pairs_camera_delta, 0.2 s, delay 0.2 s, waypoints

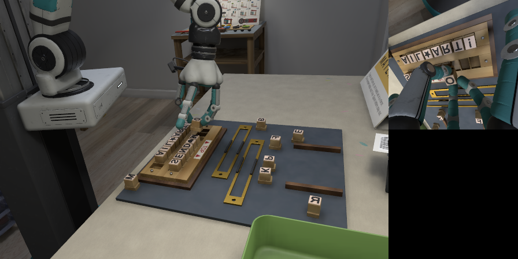R 10 -28 787, -8 95 30, 100 9 -3, 20, tips 0 -19 147, 108 -36 132, 9 13 146, -11 15 147, -110 -36 132. Base. Camera 408, -10 -89 -45

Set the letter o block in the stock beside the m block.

position x=+1 y=+12 z=+7 grip=-2 thumb thumb_x=+0 thumb_y=+1 thumb_z=-1 index index_x=+0 index_y=+0 index_z=+0 middle middle_x=+1 middle_y=+1 middle_z=+1 ring ring_x=+1 ring_y=-2 ring_z=+0 little little_x=+0 little_y=+0 little_z=+0 | base forward=+0 left=+1 turn_left=+0.0
